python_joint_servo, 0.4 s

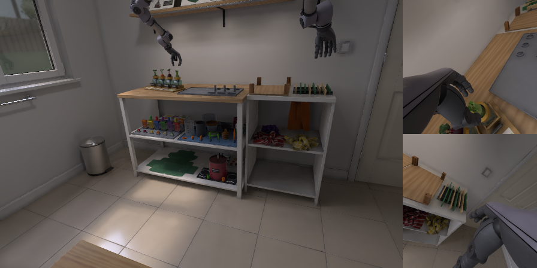R joints -42 68 107 27 -23 42, 354 -517 1131, 0 0 -100, 100 0 0, 96, tips 15 -12 123, 26 105 124, 5 106 125, -16 106 122, -40 102 103. L joints -39 68 92 76 -19 -9, 311 594 1082, -6 -3 -100, -99 9 6, 46, tips 15 -17 125, 23 -77 126, 5 -77 125, -11 -40 66, -27 -38 59. Torso joints 784. Base. Camera -955 -887 1206, 66 65 -37, 68 -73 -6
right.servo_j([-0.736, 1.180, 1.861, 0.466, -0.401, 0.741])
right.gripper.move(0.096)
right.move_thumb(0.015, -0.012, 0.123)
right.move_index(0.026, 0.105, 0.124)
right.move_middle(0.005, 0.106, 0.125)
right.move_ring(-0.016, 0.106, 0.122)
right.move_little(-0.040, 0.102, 0.103)
left.servo_j([-0.673, 1.194, 1.607, 1.319, -0.326, -0.162])
left.gripper.move(0.046)
left.move_thumb(0.015, -0.017, 0.125)
left.move_index(0.023, -0.077, 0.126)
left.move_middle(0.005, -0.077, 0.125)
left.move_ring(-0.011, -0.040, 0.066)
left.move_little(-0.027, -0.038, 0.059)
torso.move(0.784)
base.move(0.000, 0.000, 0.000)

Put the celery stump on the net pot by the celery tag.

right.servo_j([-0.733, 1.177, 1.862, 0.466, -0.404, 0.737])
left.servo_j([-0.824, 1.143, 1.681, 0.342, -0.285, 0.995])
left.move_index(0.023, -0.077, 0.125)
left.move_middle(0.005, -0.078, 0.125)
